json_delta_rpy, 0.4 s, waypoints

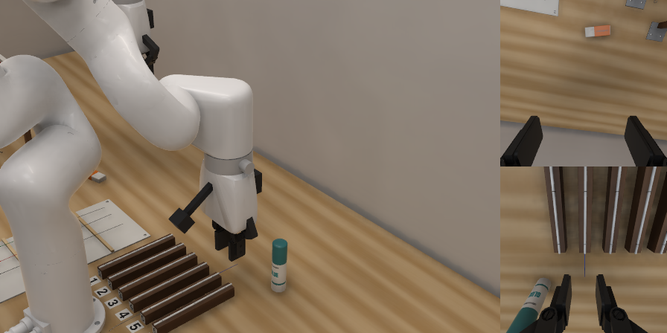R 314 -450 80, 0 0 -100, 16 99 0, 28. L 461 -40 223, 0 0 -100, 0 100 0, 89. Camera -327 -1059 752, 64 57 -51, 66 -75 0

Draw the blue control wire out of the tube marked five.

{"right": {"position": {"x": 0.0, "y": 1.7, "z": -40.4}, "rotation": {"roll": 0.6, "pitch": 0.1, "yaw": -0.1}}}
